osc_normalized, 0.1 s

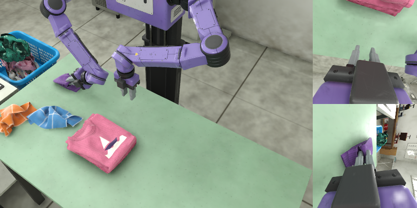R 416 -197 839, 12 -85 -51, 7 -51 86, 11. L 391 145 922, 0 0 -100, 0 -100 0, 32. Base. Camera 1020 705 1835, -54 -36 -76, -55 84 0

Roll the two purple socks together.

[0.000, 0.000, 0.000, 0.000, 0.000, 0.000, 0.67, 0.000, 0.000, 0.000, 0.000, 0.000, 0.000, 0.31, 0.000, 0.000, 0.000]
